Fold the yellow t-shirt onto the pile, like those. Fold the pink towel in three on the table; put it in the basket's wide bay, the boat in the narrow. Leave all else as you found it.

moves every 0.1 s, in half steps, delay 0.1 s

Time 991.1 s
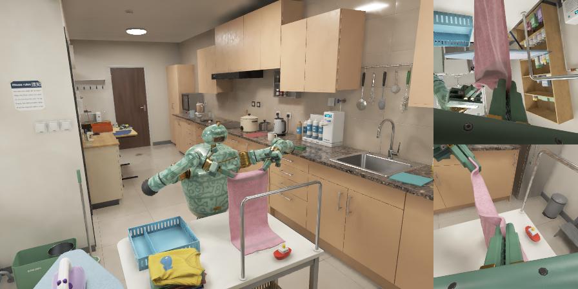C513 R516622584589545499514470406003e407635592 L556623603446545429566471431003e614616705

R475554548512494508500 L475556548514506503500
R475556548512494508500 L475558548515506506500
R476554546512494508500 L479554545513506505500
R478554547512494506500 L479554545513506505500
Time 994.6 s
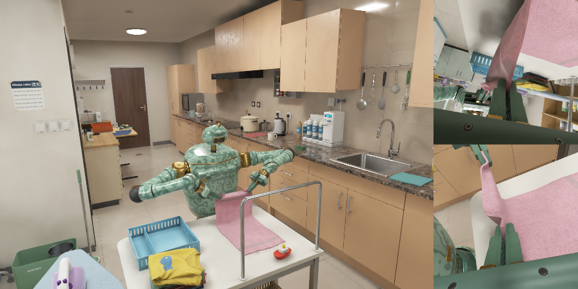C513 R499665619578556527530504405003e385650605 L539666639431556455557504418003e619632722

E500559
hold
hold
hold
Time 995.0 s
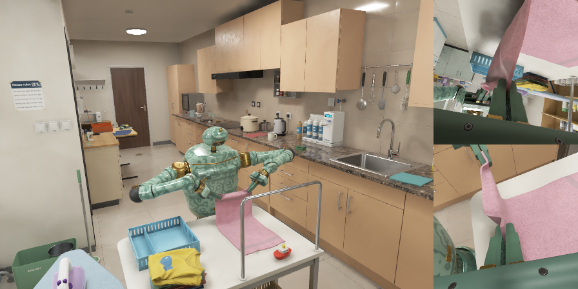C513 R499665619578556527530504405003e385650605 L539666639431556455557504418003e619632722

hold
hold
hold
R499508502508504502500 L499508502507496504500
R496516503515508506500 L501516503514492507500
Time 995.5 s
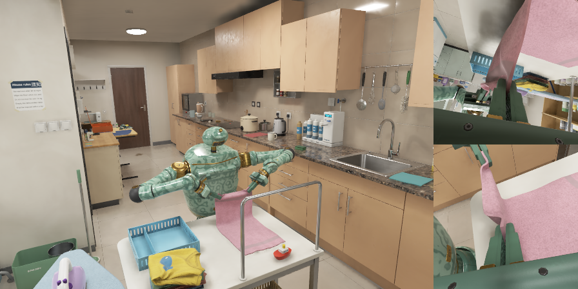C513 R499665619578556527529505405003e385650605 L539666639431557455557504418003e619632722

R496520503519510507500 L501520503518490509500
R496520503520510508500 L501520503520490510500
R496522500522512509500 L501524503520488513500
R496524500523514512500 L501526503522486514500
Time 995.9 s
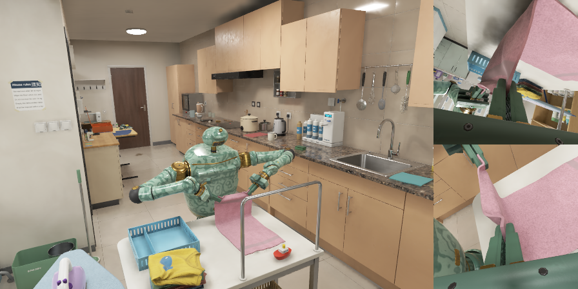C513 R498670619577556529522520404003e385652605 L539671639430557457562519424003e619633721

R497526501525514513500 L501526503525486513500
R498528499527516514500 L502526501527484514500e501496494
R499528493525518513500 L505528496527482514500
R502526488525518513500 L507526490526482511500
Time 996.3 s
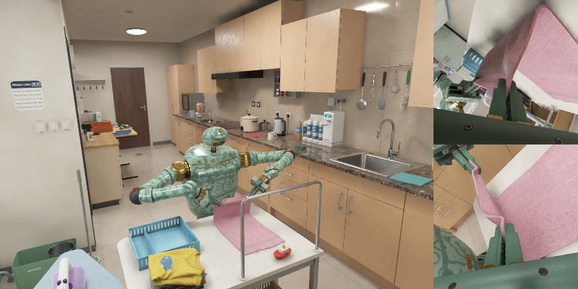C513 R498676619576557532509539408003e385654606 L539677639429557460567539437003e619634720

R505528482527520514500 L510528485528480512500
R509528478527520517500 L514528478528480512500
R512528472527520517500e517506489 L517528473528480512500
R513528466526522516500 L518528469529480513500
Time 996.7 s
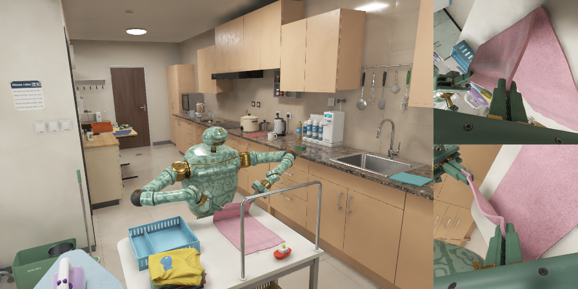C513 R500682615574558533491557418003e387656605 L541683635429559462570556456003e619634715

R513526466526522516500 L518526469529478513500
R514528469526520516500 L518528469528478512500
R515526467522518514500 L518526469522480509500
R515526467519518512500 L518526469521484507500
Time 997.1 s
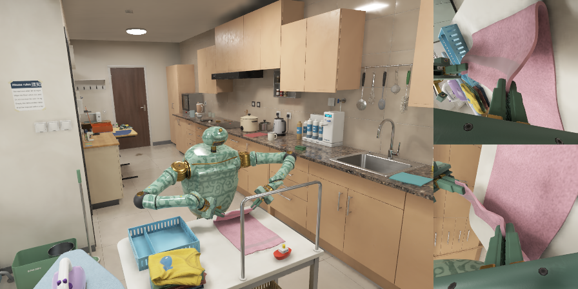C513 R503689608573560533473570433003e391658603 L545689628429560463569569480003e619635709

R514524469514516512500 L518524469520484506500
R514522469514516512500 L517522468518484505500e492496467
R515520467513516509500 L517522468516484504500
R515522467513514509500 L517520468515486506500
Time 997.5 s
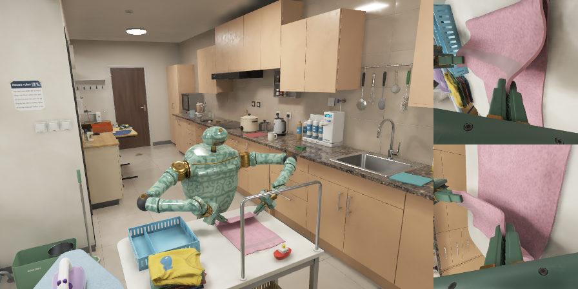C513 R506694601572562532460574446003e396661600 L548695621431562464567574498003e617635702

R514520469513512509500 L517520471515488506500e494518477
R514518469511512510500 L517518471513488505500e495520479
R514516473509512509500 L515514472512488504500e496518482
R510512476510510507500 L510512476512490504500e495518484
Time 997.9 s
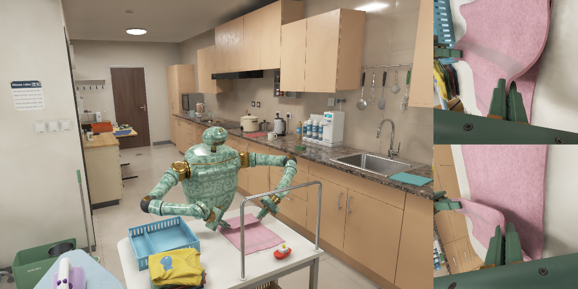C513 R510699594571563532451576457003e401663598 L552699614431564465564576512003e616638697

R506506485 L506508488508494502500e497512492
hold
hold
hold
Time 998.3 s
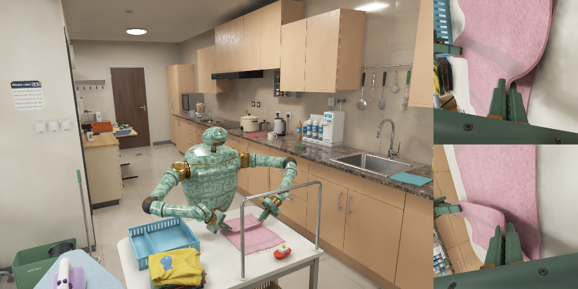C513 R511700591570564532448576462003e404664597 L553701612432564465563576518003e615641694

L500498500
hold
L499500502
R498500504 L496500503
R495502504500502500510 L494502503500498500510
